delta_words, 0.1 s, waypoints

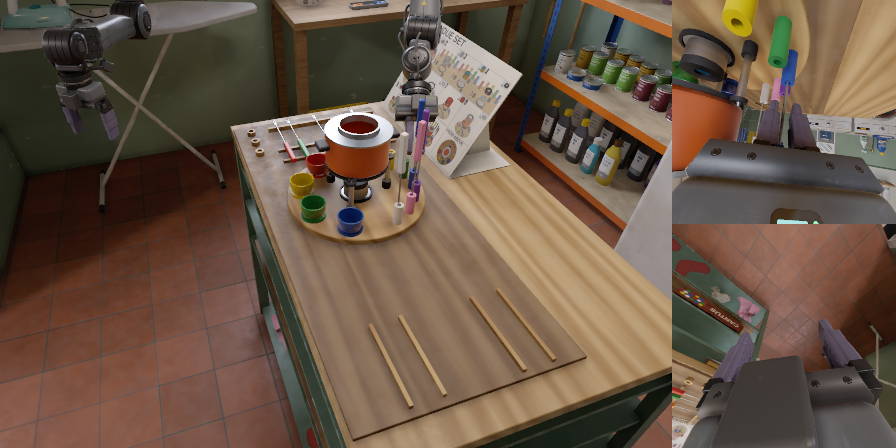R -594 612 1059, 0 100 0, -95 0 30, 94. L 189 607 969, -3 67 -74, 100 -1 -4, 17. Base. Camera 735, 0 65 76, 100 0 0

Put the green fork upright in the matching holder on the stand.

R up 1 L right 1 up 15 away 16 tipaway 0 B500500500
